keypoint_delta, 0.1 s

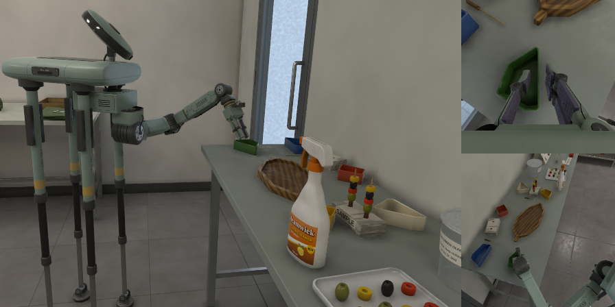R 82 397 1753, 43 80 -43, -71 0 -71, 28. Base. Camera 1416, 1 27 96, 100 -5 0

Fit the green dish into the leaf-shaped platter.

R500505500
